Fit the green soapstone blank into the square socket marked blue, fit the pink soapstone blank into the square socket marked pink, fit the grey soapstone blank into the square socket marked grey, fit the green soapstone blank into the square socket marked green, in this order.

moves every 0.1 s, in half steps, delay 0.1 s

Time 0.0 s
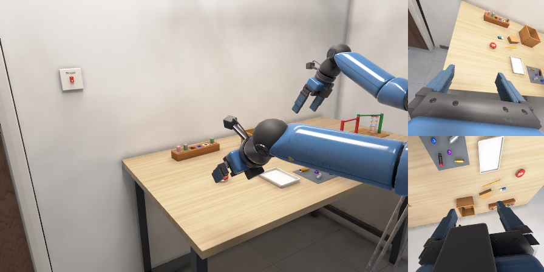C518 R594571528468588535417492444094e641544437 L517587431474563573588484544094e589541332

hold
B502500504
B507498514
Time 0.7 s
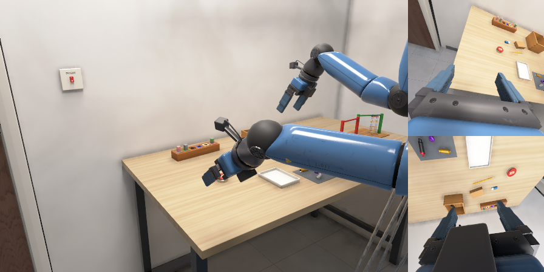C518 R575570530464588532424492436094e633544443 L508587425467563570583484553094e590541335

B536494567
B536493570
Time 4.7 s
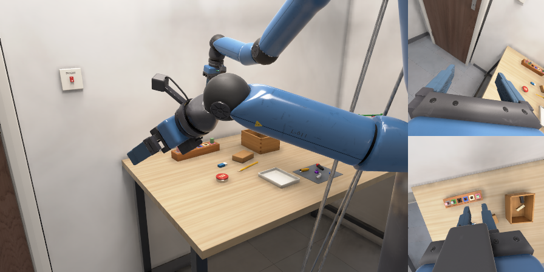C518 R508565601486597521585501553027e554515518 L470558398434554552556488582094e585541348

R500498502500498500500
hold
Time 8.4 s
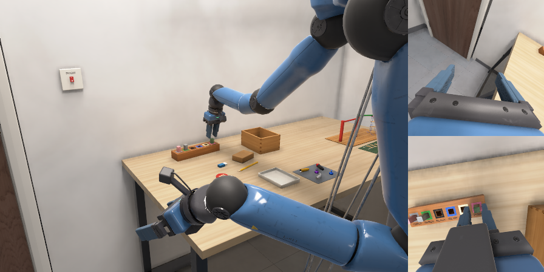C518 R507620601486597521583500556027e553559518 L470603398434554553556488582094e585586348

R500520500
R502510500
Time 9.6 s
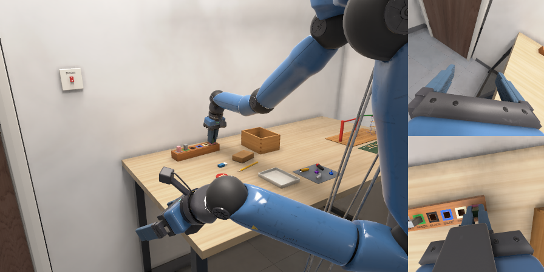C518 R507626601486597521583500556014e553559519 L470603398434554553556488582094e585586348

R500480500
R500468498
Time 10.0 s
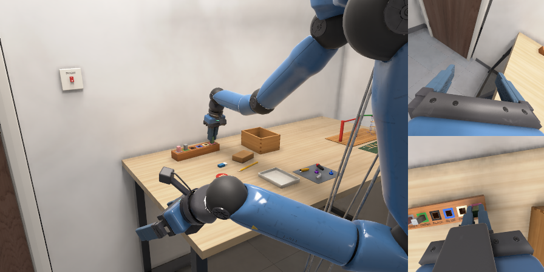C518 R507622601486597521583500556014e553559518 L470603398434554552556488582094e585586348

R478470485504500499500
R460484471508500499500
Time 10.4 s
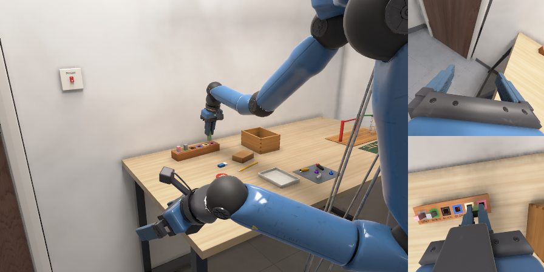C518 R502615597486596524583498556014e552562515 L470603398434554552556488582094e585586348

R451510464512500496500
R469512478
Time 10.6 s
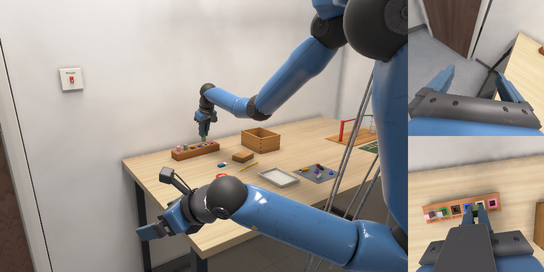C518 R495615592488595529583493555014e549564510 L470603398434554552556488582094e585586348

R489512491502498502500
R500506500
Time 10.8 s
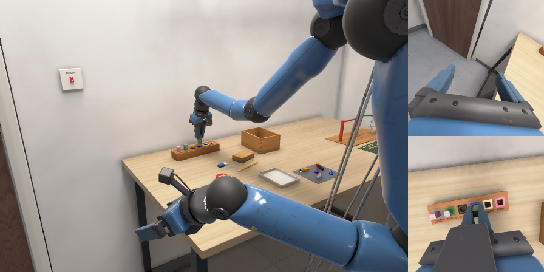C518 R491616590489594532583491555014e547565508 L470603398434554553556488582094e585586348

R502502500
hold
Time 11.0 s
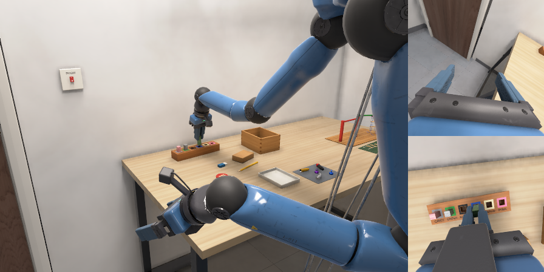C518 R491617590488594532583492556014e548565508 L470603398434554553556488582094e585586348

hold
hold
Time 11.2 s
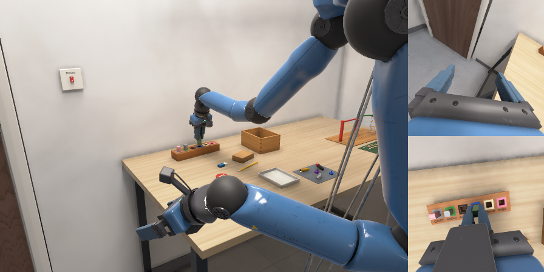C518 R491617590488594532583492556014e548565508 L470603398434554552556488582094e585586348

hold
R500504502
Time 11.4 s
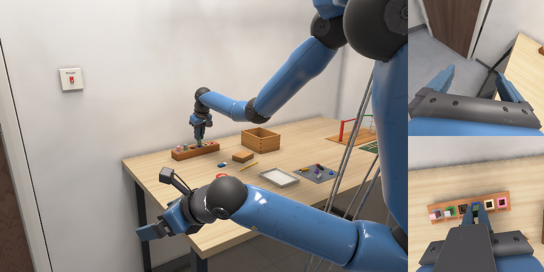C518 R491617589488594532583492556014e548565508 L470603398434554553556488582094e585586348

R500510502500502498500
R500510500
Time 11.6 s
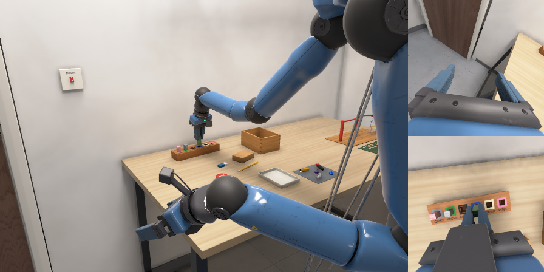C518 R491618590488594532583492556014e548565508 L470603398434554553556488582094e585586348

R499506496500500500500
R499502494
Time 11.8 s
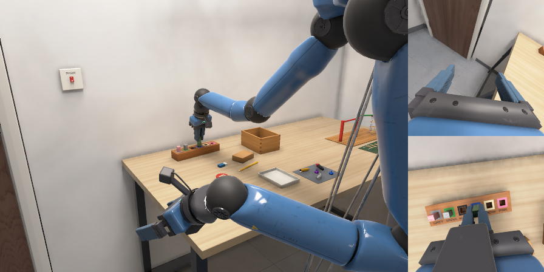C518 R491619590489594532583491555014e547565508 L470603398434554552556488582094e585586348

R499502494
R500504498498500500500
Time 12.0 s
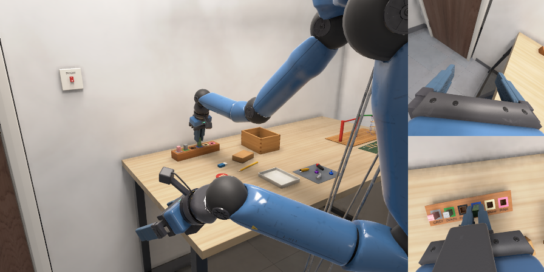C518 R491619589488594532583491555014e548565508 L470603398434554553556488582094e585586348

R500508500494500501500
hold
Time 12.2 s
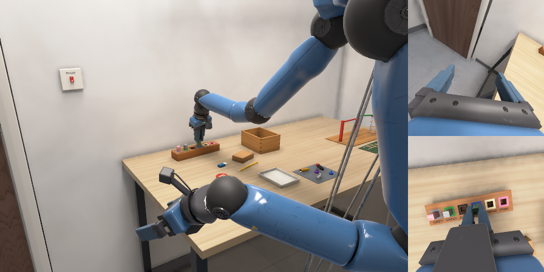C518 R491620589488594532583491555014e548565508 L470603398434554553556488582094e585586348

hold
hold
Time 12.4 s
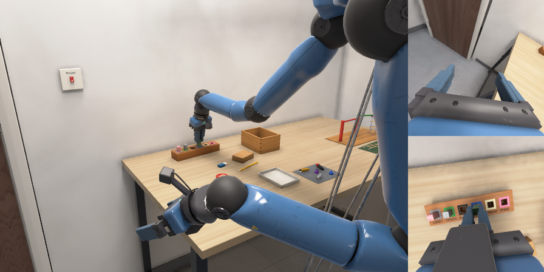C518 R491621589488595530583493555014e547564508 L470603398434554553556488582094e585586348

hold
hold
R500512502492500503500
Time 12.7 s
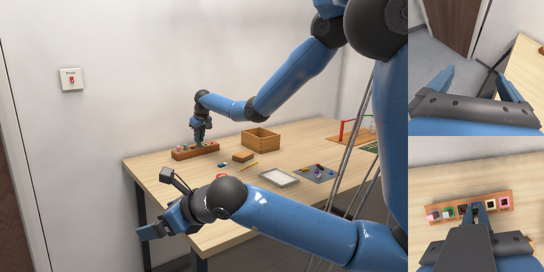C518 R491621589488595530583493555014e547564508 L470603398434554553556488582094e585586348

R501522504484500504500
R501522506486500502500
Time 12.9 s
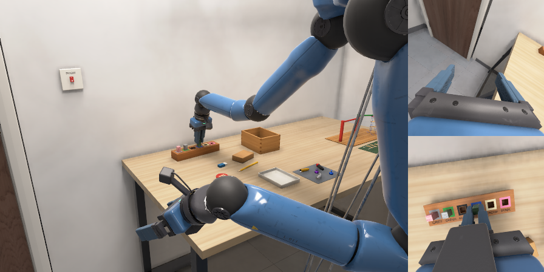C518 R491623589487596526583496556014e547563509 L470603398434554553556488582094e585586348

R500520502492500501500
R502520500496500501500
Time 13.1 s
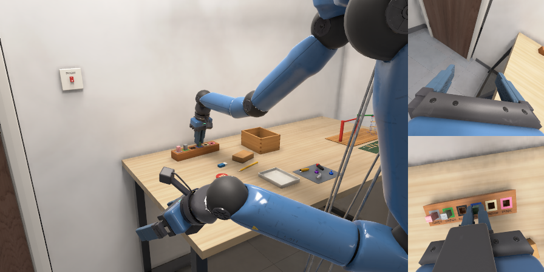C518 R491623590486597522583499556014e546560513 L471603398434554553556488582094e585586348

L498500502500500500500
R500520500 L497500505
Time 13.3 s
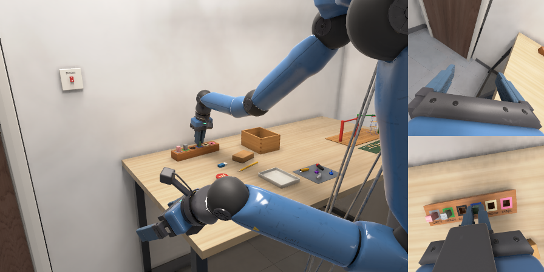C518 R491623590485596522583500556014e546560513 L471603397434554553556488582094e585586348

hold
hold
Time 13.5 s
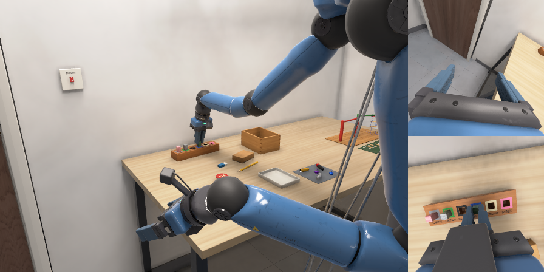C518 R491623590486597522583500556014e546560513 L471602398434554553556488582094e585586348

R500510500498500498513
R500504500
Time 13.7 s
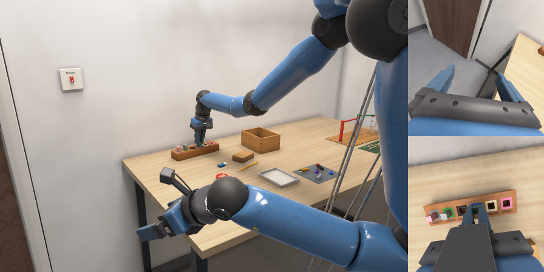C518 R491623590486597522583500556014e546560513 L471602398434554553556488582094e585586348

R500502500
hold
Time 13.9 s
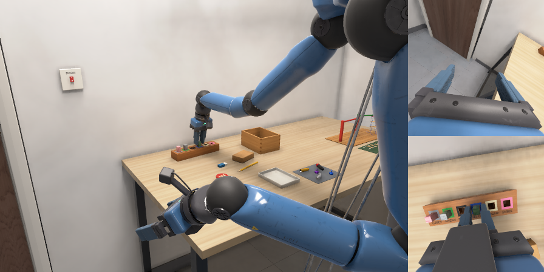C518 R491624590486597521583500556027e546560513 L470603398434554553556488582094e585586348

hold
hold
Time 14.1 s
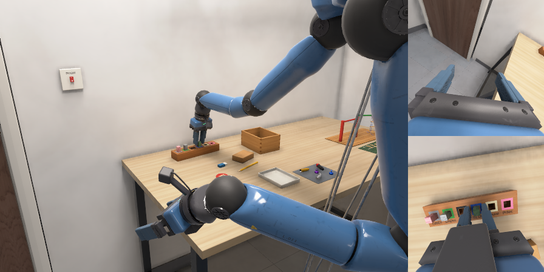C518 R491624590486597521583500556027e546560513 L470603398434554553556488582094e585586348

hold
hold
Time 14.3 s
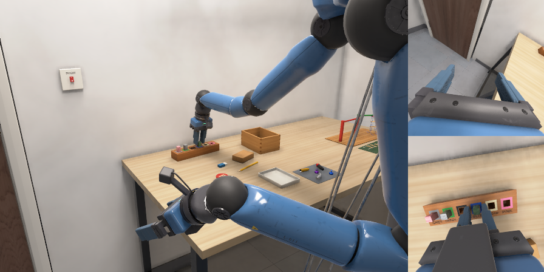C518 R491623590486597521583500556027e546560513 L470602398434554553556488582094e585586348

hold
hold
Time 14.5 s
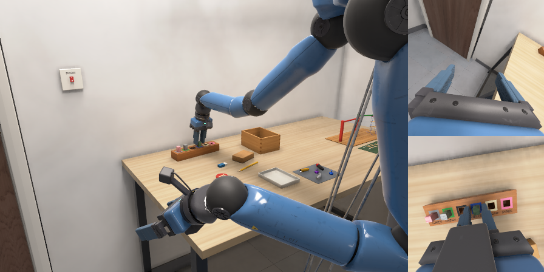C518 R491623590486597521583500556027e546560513 L470603398434554553556488582094e585586348

R502478500
R498460498
